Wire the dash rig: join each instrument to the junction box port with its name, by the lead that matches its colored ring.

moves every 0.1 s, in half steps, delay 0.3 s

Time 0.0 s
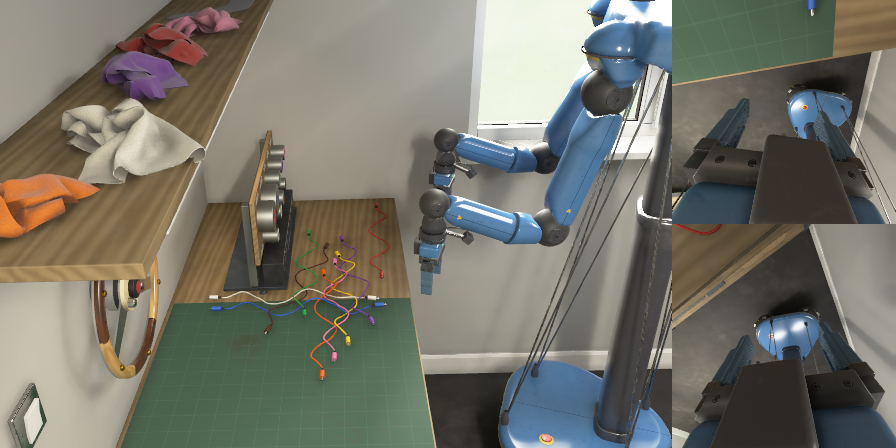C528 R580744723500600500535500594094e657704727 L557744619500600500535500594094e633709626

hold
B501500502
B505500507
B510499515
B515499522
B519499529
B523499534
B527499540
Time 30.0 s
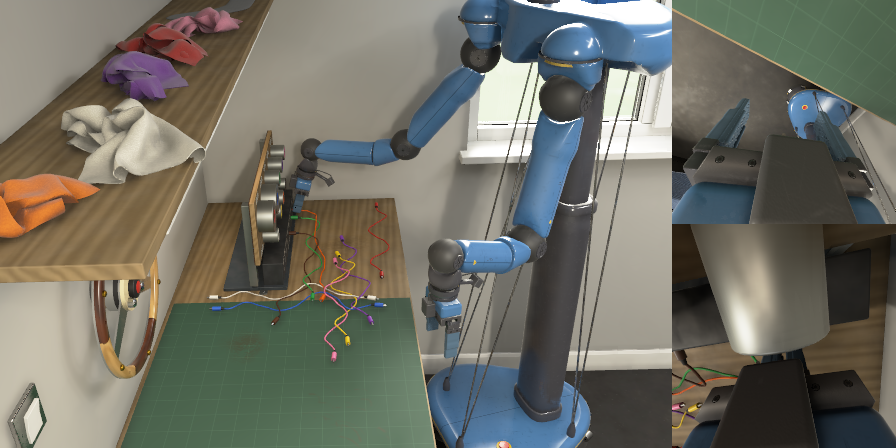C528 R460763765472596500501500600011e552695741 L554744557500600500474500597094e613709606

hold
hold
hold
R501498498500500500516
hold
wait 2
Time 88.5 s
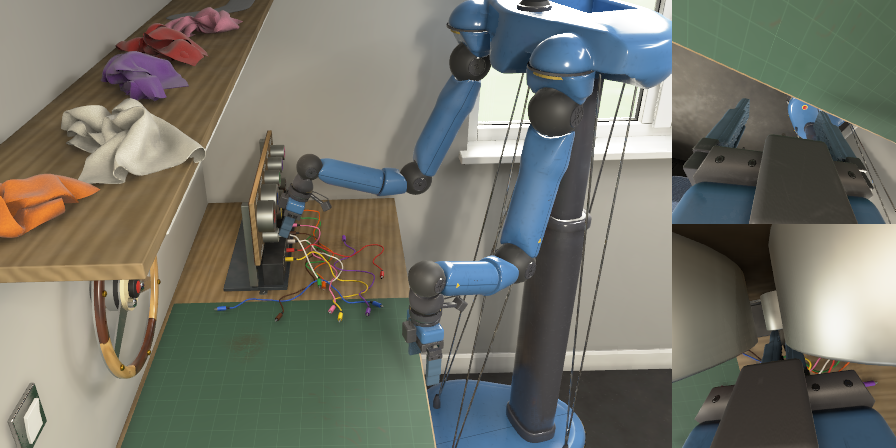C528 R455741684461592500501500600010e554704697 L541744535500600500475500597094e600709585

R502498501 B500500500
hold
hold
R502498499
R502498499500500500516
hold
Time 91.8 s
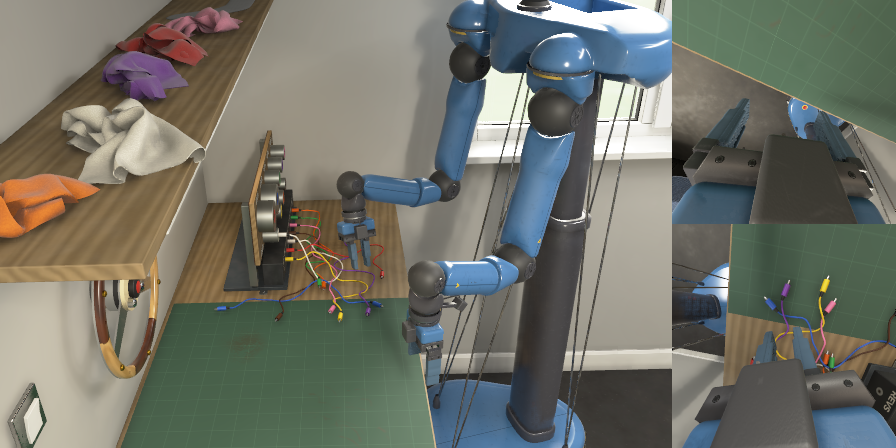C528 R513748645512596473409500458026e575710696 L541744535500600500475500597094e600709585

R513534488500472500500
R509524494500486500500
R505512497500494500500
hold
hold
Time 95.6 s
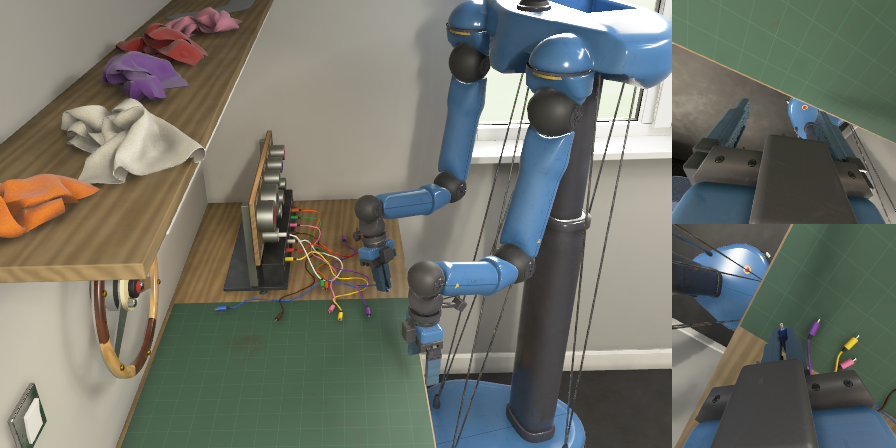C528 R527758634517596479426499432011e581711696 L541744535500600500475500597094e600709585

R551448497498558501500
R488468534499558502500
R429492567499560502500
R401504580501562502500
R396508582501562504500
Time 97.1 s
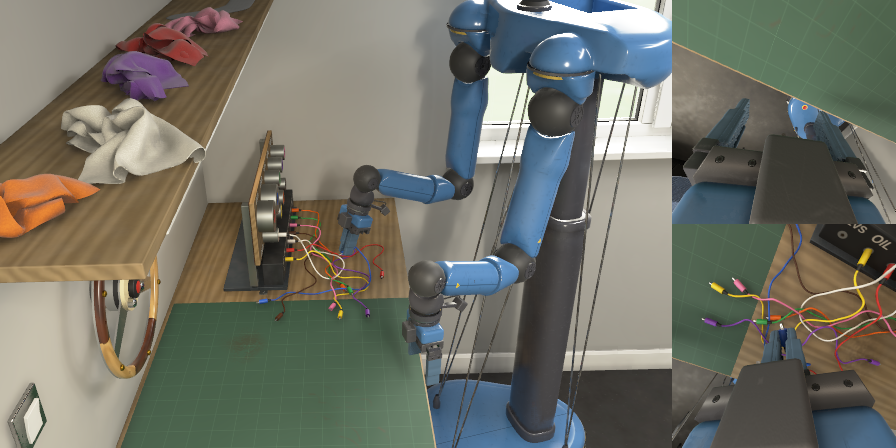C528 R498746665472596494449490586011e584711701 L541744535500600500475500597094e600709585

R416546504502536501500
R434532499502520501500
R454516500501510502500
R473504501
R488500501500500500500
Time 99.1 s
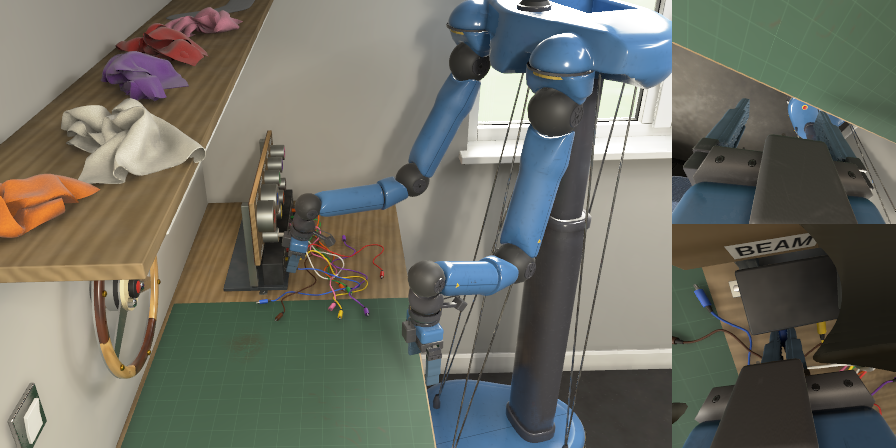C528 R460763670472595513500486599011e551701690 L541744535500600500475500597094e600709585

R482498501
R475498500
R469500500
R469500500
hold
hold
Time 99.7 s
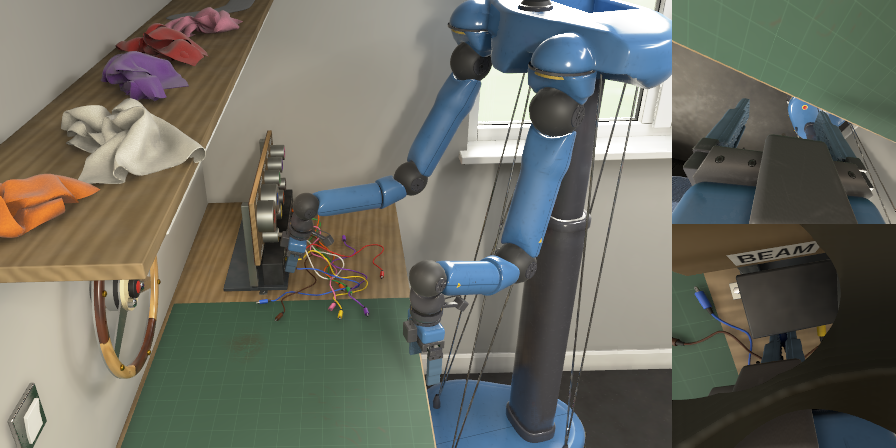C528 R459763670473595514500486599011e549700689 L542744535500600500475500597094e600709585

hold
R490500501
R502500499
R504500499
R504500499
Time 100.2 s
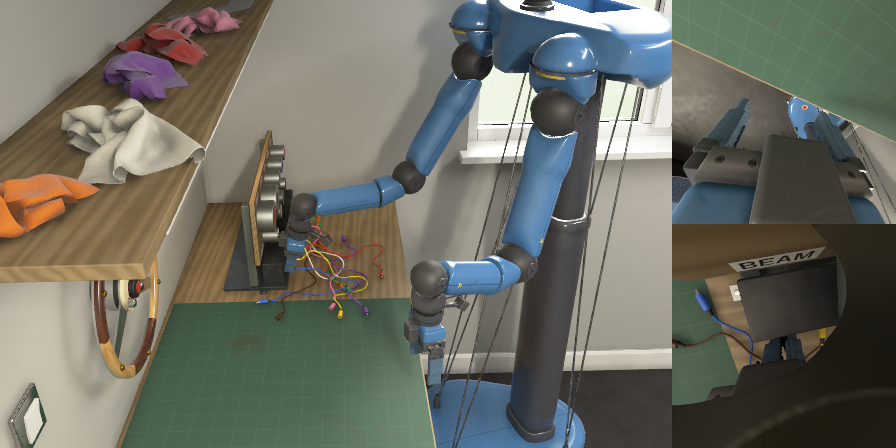C528 R458763670475596514501486599011e547699689 L542744535500600500475500597094e600709585

hold
hold
R502498499 B500500500
hold
hold
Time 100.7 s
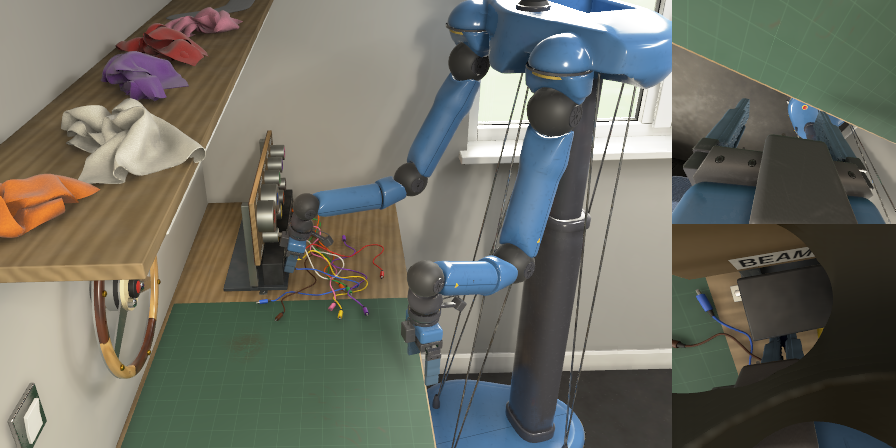C528 R458763670472595513501486599011e550701689 L541744535500600500475500597094e600709585

hold
R502498499500500500516
hold
hold
hold
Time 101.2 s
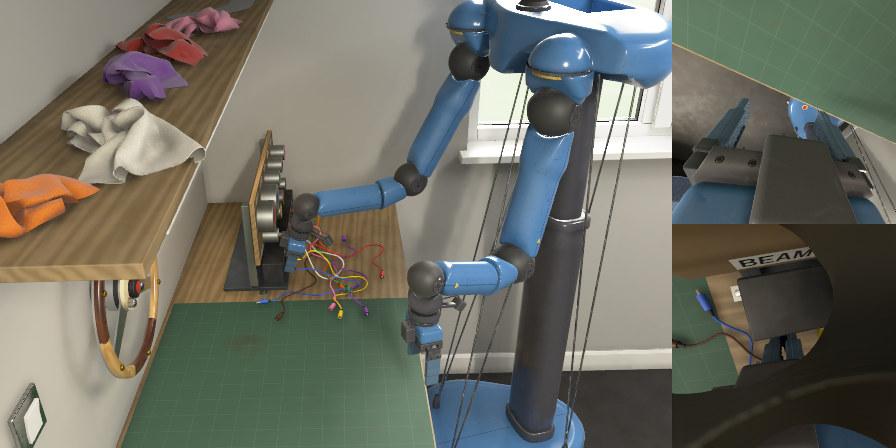C528 R458763670472595513501486599011e550701689 L541744535500600500475500597094e600709585

hold
R511490501
R527478501500498500500
R549472499498488501500
R568470500498472501500
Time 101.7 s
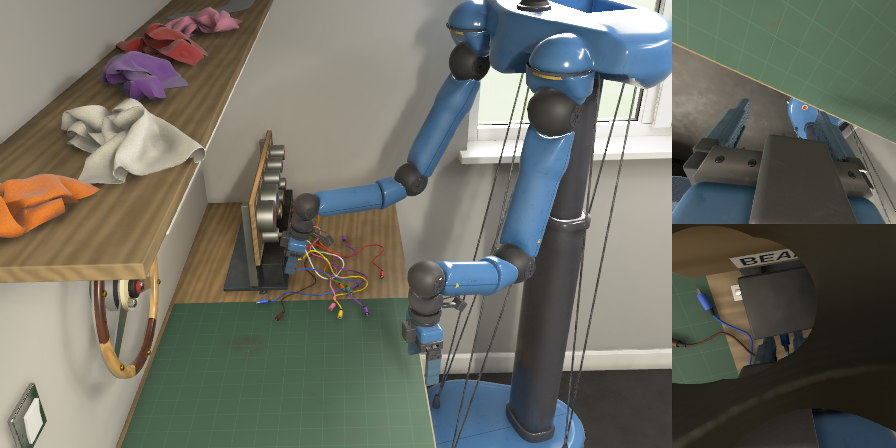C528 R459762670472595513501486599027e550701689 L541744535500600500475500597094e600709585

R585474502498456499500
R596480503496444499500
R600486502495438497500
R601488498497436497500
R597490482497434497500
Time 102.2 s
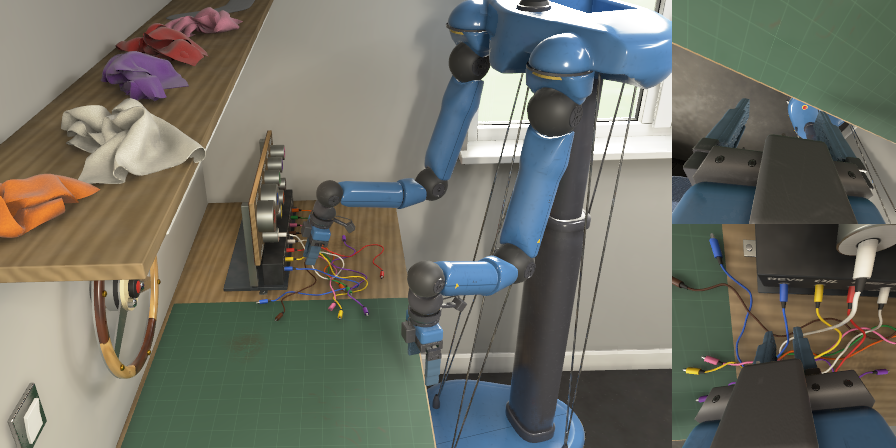C528 R476755670470595504475488596027e566708695 L541744535500600500475500597094e600709585

R590494464497434495500
R570496438497434495500
R546500415497436495500
R524506403497436495500
R512510399498436494500
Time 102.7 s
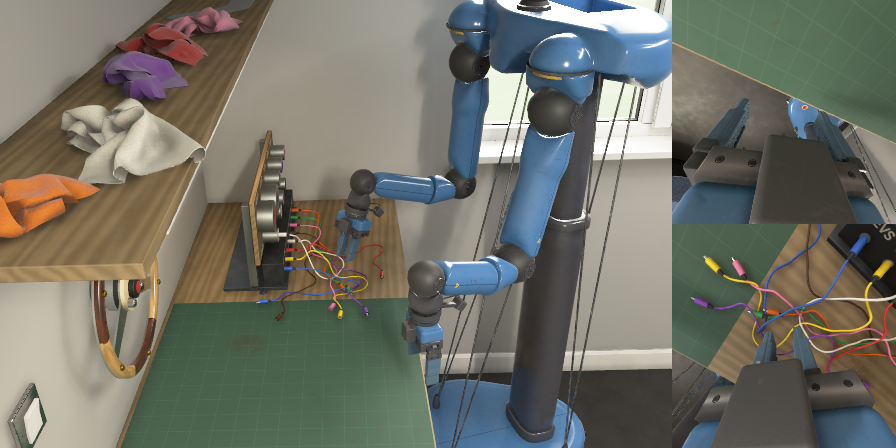C528 R502752665477596483424493564027e588711703 L541744535500600500475500597094e600709585

R511518402498438494500
R515528409498440494500
R521534432499448496500
R525536456499460496500
R520530474499476498500
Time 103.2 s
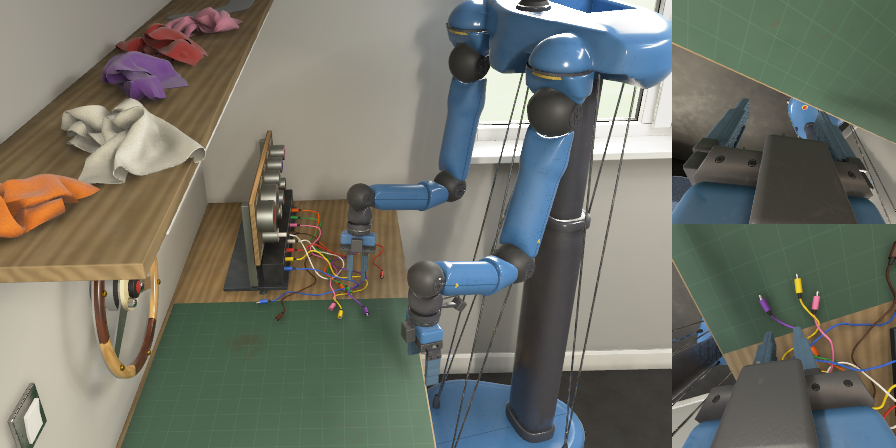C528 R508754641493596474401497515027e580711697 L541744535500600500475500597094e600709585

R513520488500490500500
R507510496
R502504499
hold
hold
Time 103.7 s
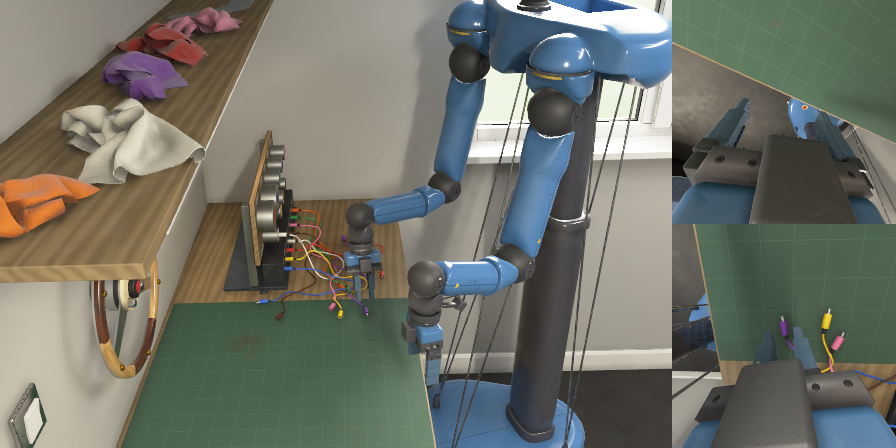C528 R514763629505596473402500482027e575710693 L541744535500600500475500597094e600709585

R498516501
R498532501
R498538501
R499536502
R501524502
R500510500
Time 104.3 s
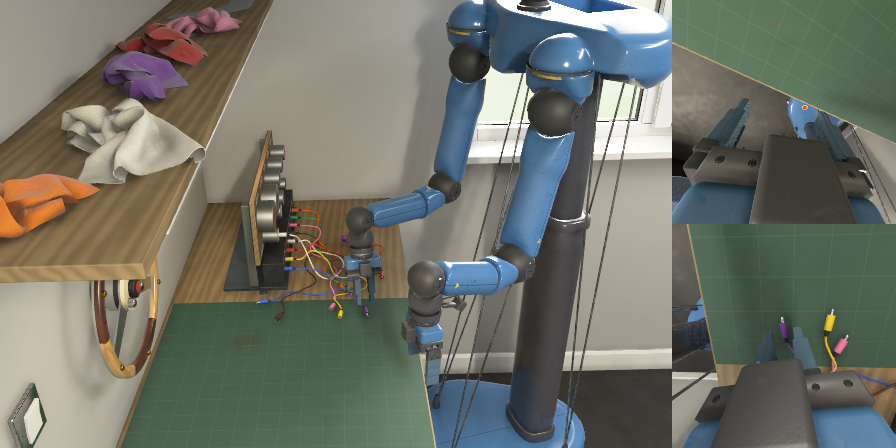C528 R514766629505596473402500483027e575710693 L541744535500600500475500597094e600709585

R500504500500498500500
hold
hold
hold
R500498500500500500473
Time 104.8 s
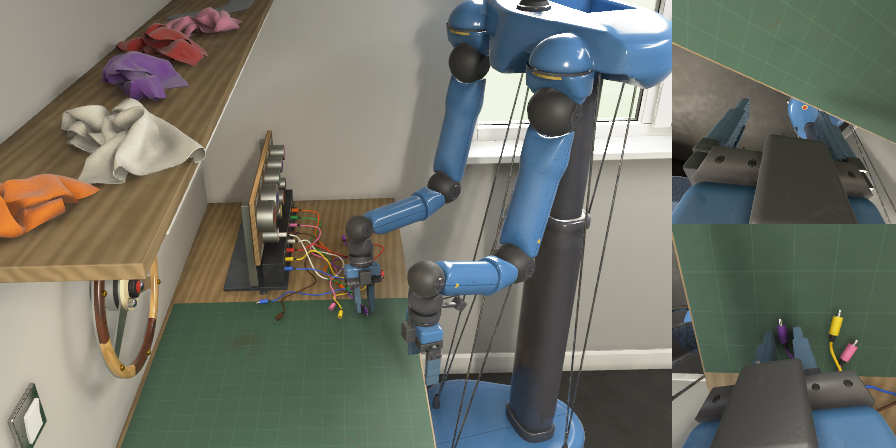C528 R513773629505596473402500482027e575709692 L541744535500600500475500597094e600709585

hold
hold
hold
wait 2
R502490499500502500500
R502472499
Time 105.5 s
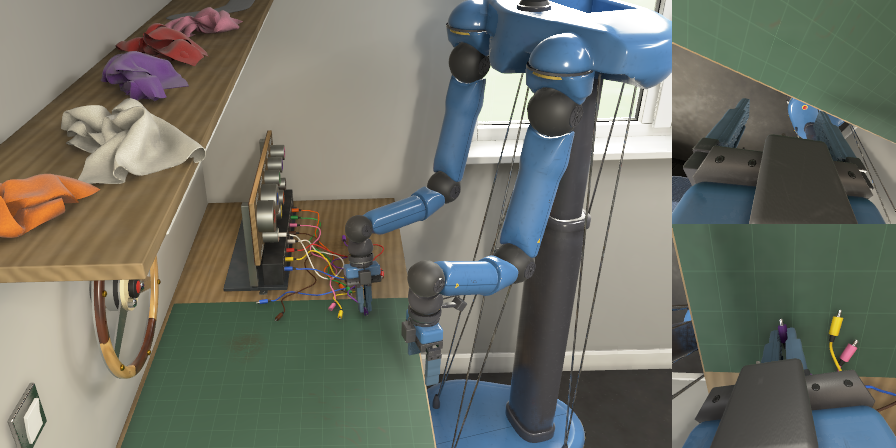C528 R513773629505596473402500482011e575709692 L541744535500600500475500597094e600709585

R501452512500508500500
R501438535500516500500
R502436562500522500500
R502442586500528500500
R505452604499534498500
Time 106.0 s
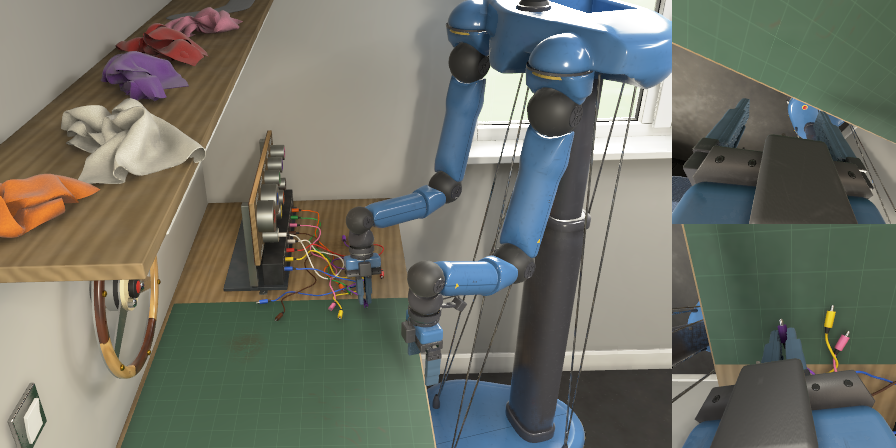C528 R513765631503596473401500487011e576710693 L541744535500600500475500597094e600709585

R505460611499536498500
R503468613502534499500
R502472615502534499500
R500476616502536499500
R496482617502536499500
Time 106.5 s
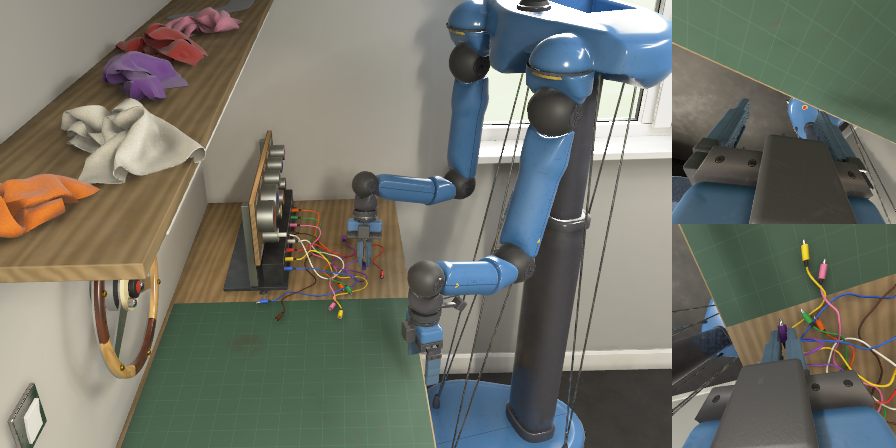C528 R514751657496596472401500516011e588711703 L541744535500600500475500597094e600709585

R490486619502536499500
R484490618502536499500
R476494618502536499500
R469500618502536499500
R465506617502536499500
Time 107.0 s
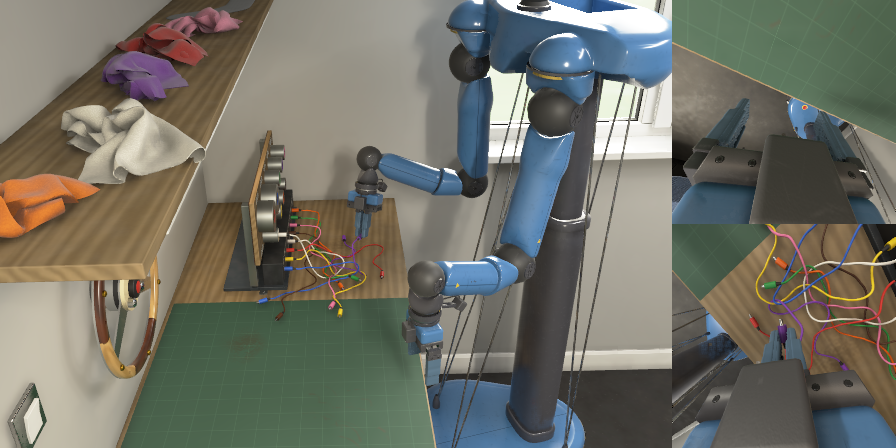C528 R513745689487596475412500548011e597711704 L541744535500600500475500597094e600709585

R461512616502536499500
R458514613502536499500
R453518612502536499500
R451520610502536499500
R451518610502536499500
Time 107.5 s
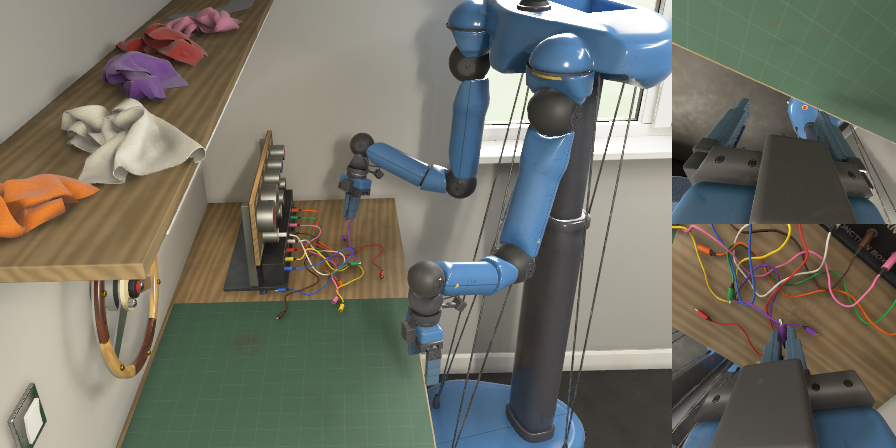C528 R504746721480596480433501574011e589711704 L541744535500600500475500597094e600709585

R450518608502536501500
R450518608502536501500
R450520607502536499500
R447522605502536499500
R441526597502536501500
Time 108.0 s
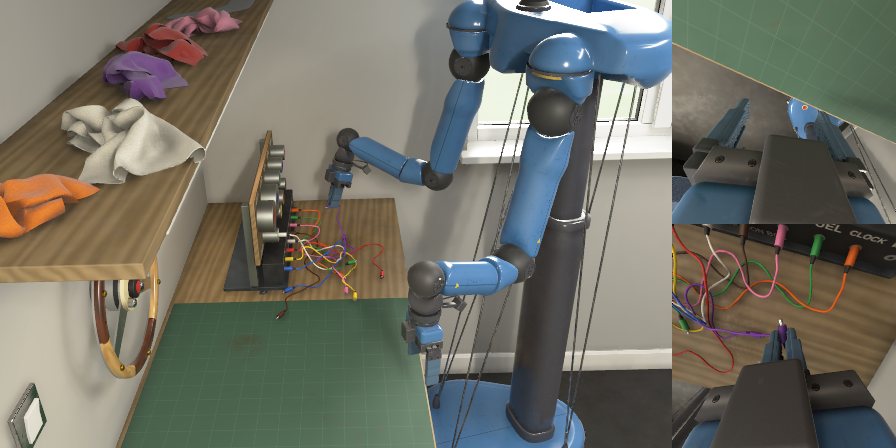C528 R490751751475596489462501593011e573709714 L541744535500600500475500597094e600709585

R435530583502534501500
R434532557502526499500
R438528525502516499500
R449520503502508501500
R466508497501504502500
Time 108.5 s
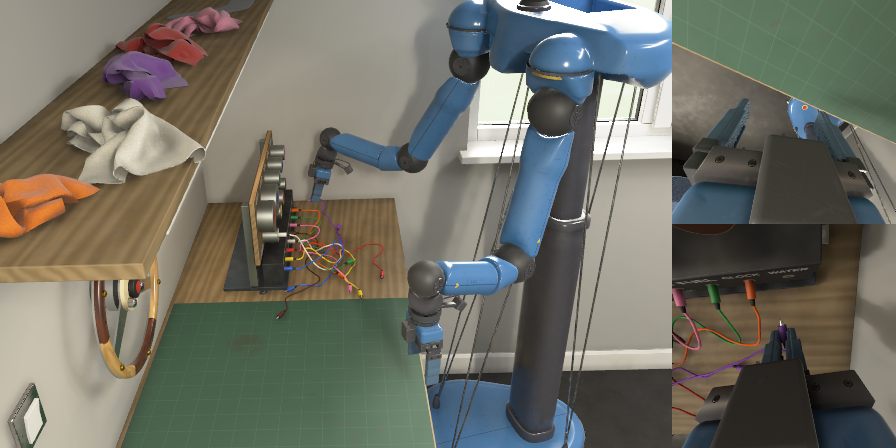C528 R474759777473596498494501600010e556701729 L541744535500600500475500597094e600709585

R483500498
R494498500
hold
hold
R496500499
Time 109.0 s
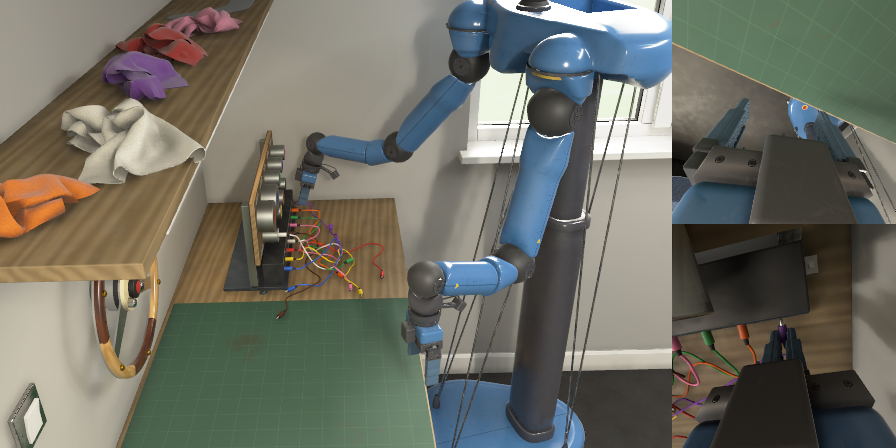C528 R464763778473596500501500600011e545694734 L541744535500600500475500597094e600709585

R489500499
R485498500
R484498500
R482498501
R473498501
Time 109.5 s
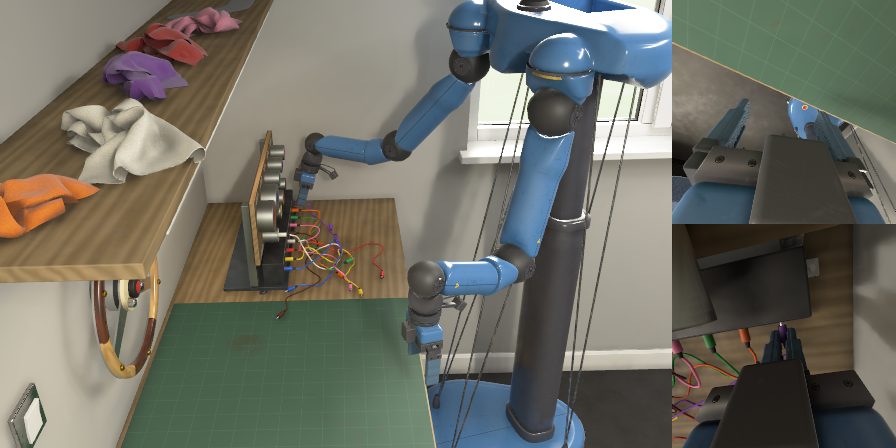C528 R462763778473596500500500600011e544693734 L541744535500600500475500597094e600709585

R469502502
R467502501
R469502502
hold
hold
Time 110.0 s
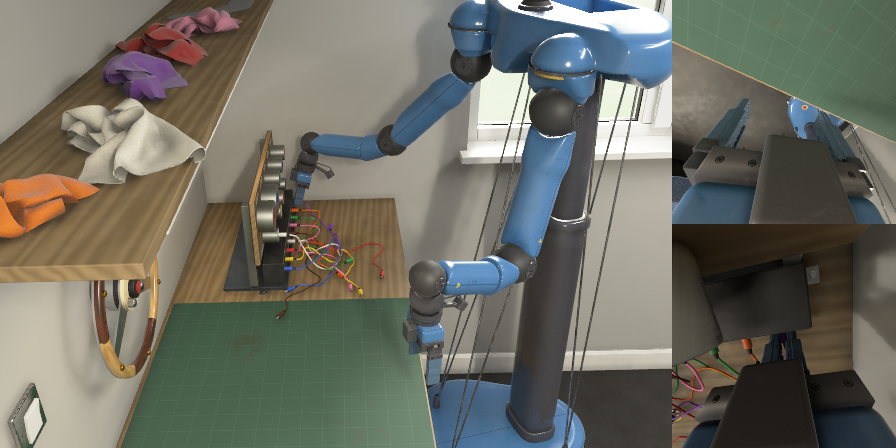C528 R460762778475597499501501600011e540689736 L542744535500600500475500597094e600708585

R473502501
hold
hold
R490502501
R502502499
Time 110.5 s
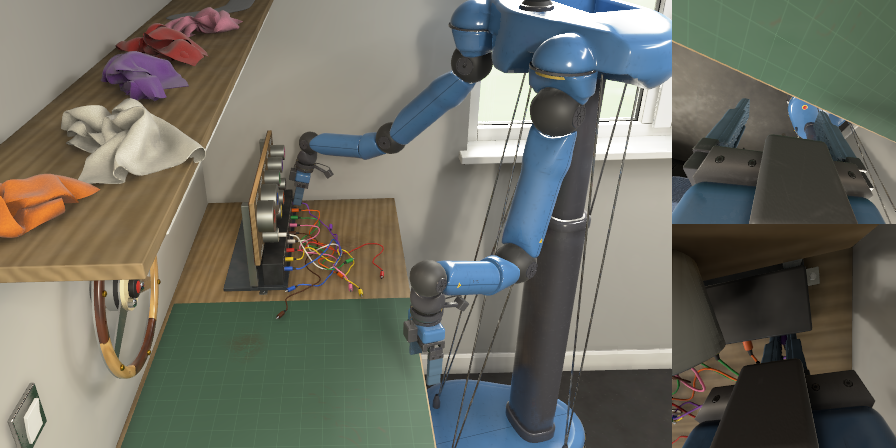C528 R459762778475597500501501600011e538688737 L542744535500600500475500597094e600709585

R506502498
hold
hold
hold
R502498499500500500500 B500500500
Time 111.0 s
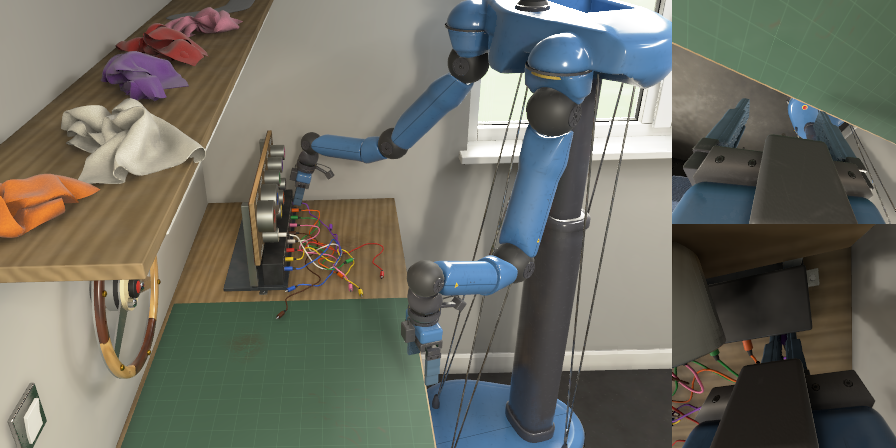C528 R459762778473596500500500600011e541691735 L541744535500600500475500597094e600709585

hold
hold
hold
R500498500500500500516
hold
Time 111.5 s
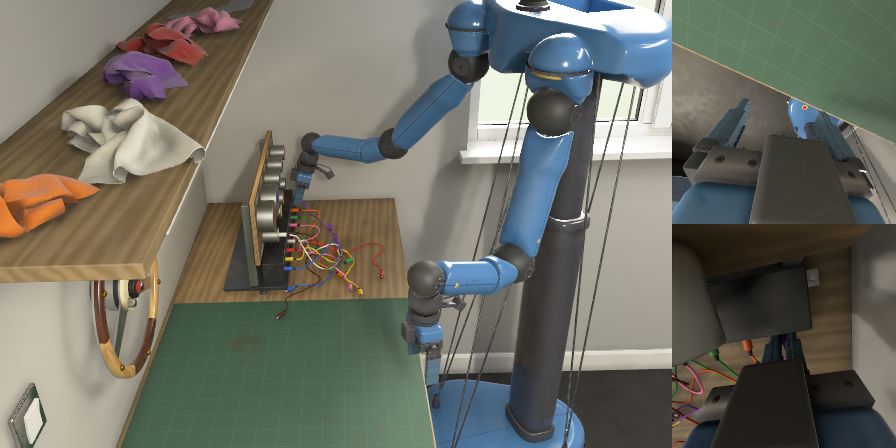C528 R459762778472596501501500600011e542691735 L541744535500600500475500597094e600709585

hold
hold
R502500499
hold
hold
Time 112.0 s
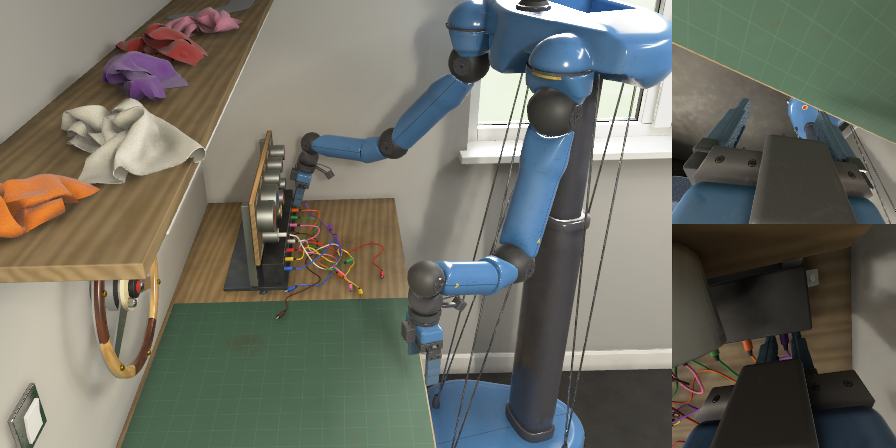C528 R459762778472596501501500600026e541691735 L541744535500600500475500597094e600709585

R513490501
R529476501500498500500
R551464499500496500500
R570454498501494502500
R589448499501492504500
R601446500503488503500
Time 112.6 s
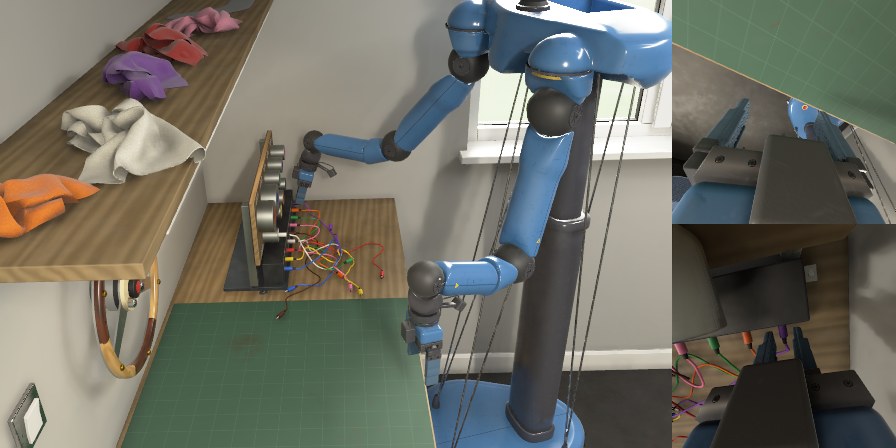C528 R462760778472596500500500600027e545694734 L541744535500600500475500597094e600709585

R607448498503486503500
R608450494501486504500
R593454469501486504500
R572458435503486503500
R532472409503486503500
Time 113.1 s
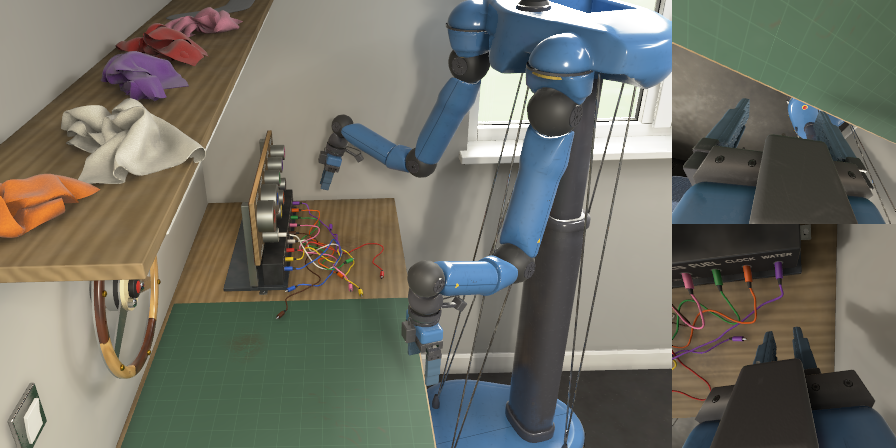C528 R487746778469595500491497600027e564705726 L541744535500600500475500597094e600709585

R491488389501486504500
R467498383501486504500
R459502383502486506500
R459502385502488506500
R459500383502486506500
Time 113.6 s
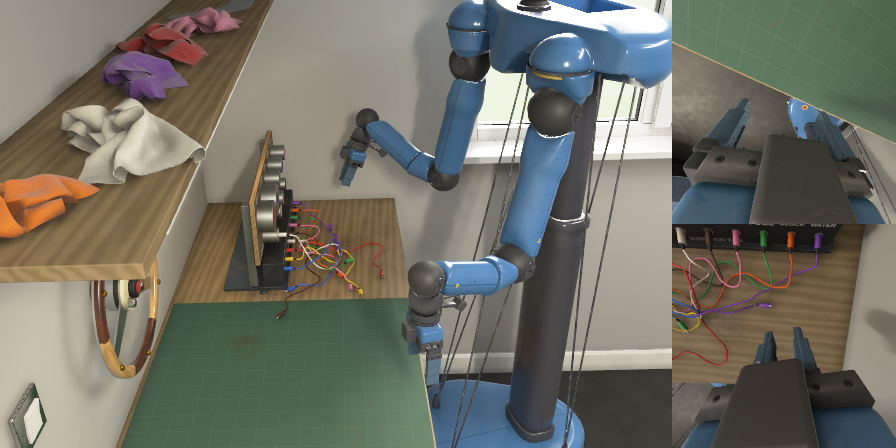C528 R501736759465594498479494598027e579710713 L541744535500600500475500597094e600709585

R459500383502486506500
R459500383500486506500
R460502382500486506500
R458502381500486506500
R456502381500486506500
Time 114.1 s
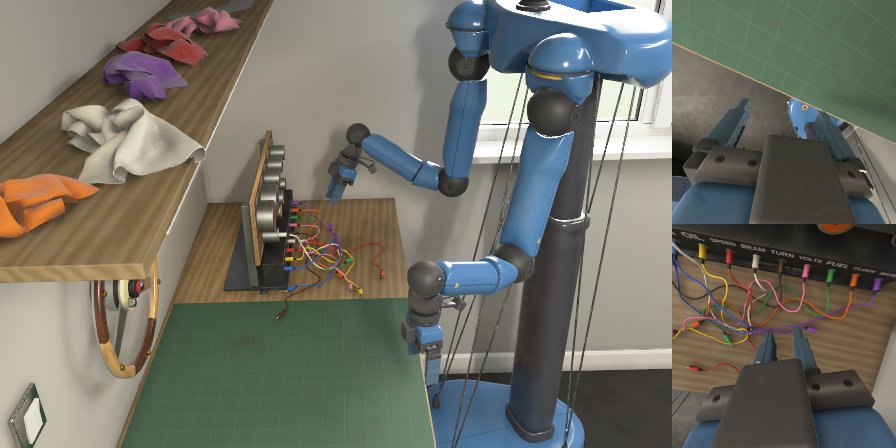C528 R490736727461592496467490594027e583711706 L541744535500600500475500597094e600709585

R459502383500486506500
R459502383500486506500
R459504383500488506500
R456518388500488506500
R453536394500486506500
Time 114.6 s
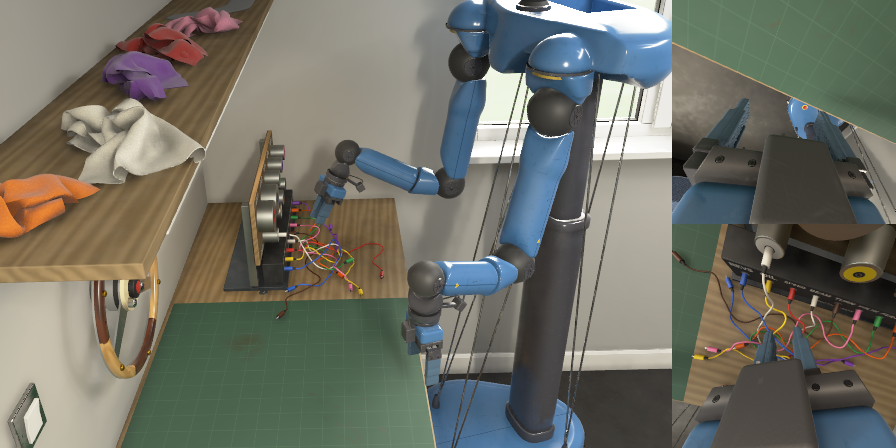C528 R479737695457590491456487589027e579711703 L541744535500600500475500597094e600709585

R457562414500486506500
R460582436500488506500
R468582459499490504500
R477568477499492504500
R486548487
